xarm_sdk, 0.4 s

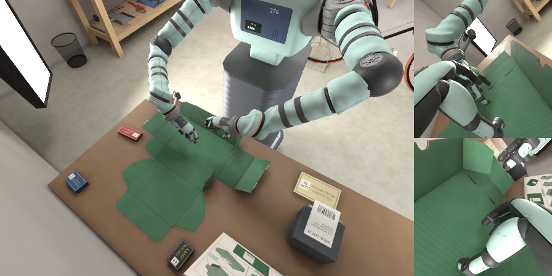R 515 -63 49, 2 2 -100, 8 100 2, 42, tips 14 -1 103, 13 71 102, 5 37 63. L 468 37 115, 3 -28 -96, -10 95 -29, 42, tips 13 -3 98, 12 -78 100, 5 -37 62. Base. Camera 850 299 761, -44 -35 -83, -57 82 -5
right.set_servo_cartesian([515.0, -62.9, 49.2, 178.9, 0.9, 175.5])
right.set_gripper_position(444)
right.move_thumb(14.5, -0.8, 103.1)
right.move_index(13.4, 71.0, 102.5)
right.move_middle(4.7, 36.9, 62.9)
left.set_servo_cartesian([468.3, 36.6, 114.9, -163.4, -0.2, -174.1])
left.set_gripper_position(442)
left.move_thumb(12.7, -3.1, 98.1)
left.move_index(12.2, -78.4, 100.5)
left.move_middle(4.7, -36.9, 62.0)
base.move(0.0, 0.0, 0.0)

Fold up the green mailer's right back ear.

right.set_servo_cartesian([564.6, -134.4, 58.5, 174.2, 5.5, 157.7])
right.set_gripper_position(283)
right.move_thumb(13.0, 7.3, 91.8)
right.move_index(12.9, 70.3, 91.0)
right.move_middle(5.7, 37.0, 62.8)
left.set_servo_cartesian([486.3, 3.2, 99.2, -177.0, -0.3, -180.3])
left.set_gripper_position(640)
left.move_thumb(12.5, 10.8, 102.9)
left.move_index(13.2, -88.4, 104.5)
left.move_middle(4.7, -36.9, 61.9)
base.move(0.0, -0.1, 0.0)
